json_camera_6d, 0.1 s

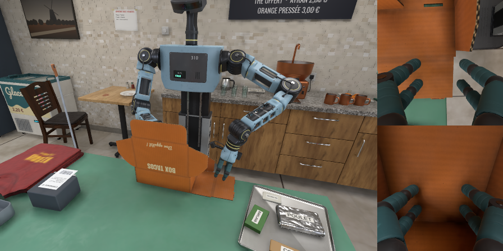R -146 215 896, -2 91 41, -20 40 -89, 63, tips 18 -39 131, 19 39 131, -19 39 131, -19 -39 131. L 149 206 869, -25 85 46, 30 -38 87, 56, tips 19 36 131, 19 -36 131, -19 -36 131, -19 36 131. Base. Camera 1364, 2 -91 -41
{"right": {"position": [-0.146, 0.215, 0.896], "rotation": [0.979, 0.099, -0.178, -0.203, 0.402, -0.893], "gripper": 0.063, "thumb": [0.018, -0.039, 0.131], "index": [0.019, 0.039, 0.131], "middle": [-0.019, 0.039, 0.131], "ring": [-0.019, -0.039, 0.131]}, "left": {"position": [0.149, 0.206, 0.869], "rotation": [-0.920, -0.356, 0.163, 0.302, -0.382, 0.873], "gripper": 0.056, "thumb": [0.019, 0.036, 0.131], "index": [0.019, -0.036, 0.131], "middle": [-0.019, -0.036, 0.131], "ring": [-0.019, 0.036, 0.131]}, "base": [0.000, 0.000, 0.000]}

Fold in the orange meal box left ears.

{"right": {"position": [-0.146, 0.220, 0.901], "rotation": [0.980, 0.097, -0.176, -0.200, 0.400, -0.894], "gripper": 0.061, "thumb": [0.018, -0.042, 0.131], "index": [0.019, 0.036, 0.131], "middle": [-0.019, 0.037, 0.131], "ring": [-0.019, -0.038, 0.131]}, "left": {"position": [0.116, 0.210, 0.889], "rotation": [-0.936, -0.336, 0.106, 0.243, -0.398, 0.885], "gripper": 0.057, "thumb": [0.019, 0.036, 0.131], "index": [0.019, -0.036, 0.131], "middle": [-0.019, -0.037, 0.131], "ring": [-0.019, 0.036, 0.131]}, "base": [0.000, 0.000, 0.000]}
